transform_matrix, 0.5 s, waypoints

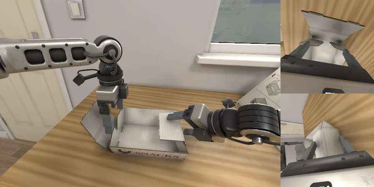R 471 -114 839, 60 53 -60, -5 -72 -69, 75. L 467 97 871, 0 0 -100, 100 -9 0, 110. Base. Camera 130 4 1143, 88 3 -48, 4 -100 0
right matrix: 0.795 -0.053 0.604 0.471 -0.449 -0.721 0.528 -0.114 0.408 -0.691 -0.597 0.839; gripper: 0.075
left matrix: 0.092 0.996 0.002 0.467 0.996 -0.092 -0.002 0.097 -0.002 0.003 -1.000 0.871; gripper: 0.110
base: 0.000 0.000 0.000

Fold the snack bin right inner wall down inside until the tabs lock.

right matrix: 0.801 -0.065 0.595 0.471 -0.441 -0.738 0.512 -0.117 0.406 -0.672 -0.619 0.831; gripper: 0.073
left matrix: 0.096 0.995 0.003 0.466 0.995 -0.096 -0.003 0.099 -0.002 0.003 -1.000 0.872
